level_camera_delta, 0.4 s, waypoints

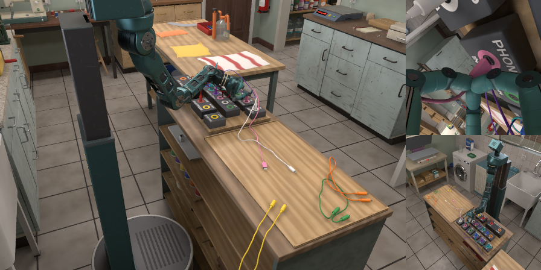R 235 748 1537, 66 65 37, -67 29 68, 1, tips 0 -10 136, 5 3 134, -9 5 137. Base. Camera 1717, 1 54 84, 100 -1 0

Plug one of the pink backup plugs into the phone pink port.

R500511499499500501510t500518485i480489480m524486476 B500500501
